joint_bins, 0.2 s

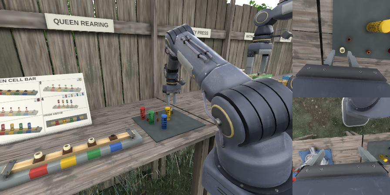R joints 18 -16 17 116 -16 80 1, 279 -282 265, 0 0 -100, 0 100 0, 110. L joints -22 67 3 54 -22 69 33, 591 -22 53, -1 0 -100, 0 100 0, 40. Torso joints 523. Base. Camera -71 500 339, 85 -44 -28, -47 -88 -3

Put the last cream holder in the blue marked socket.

128 128 128 128 128 128 128 255 128 129 129 128 127 127 129 94 128 128 128 128
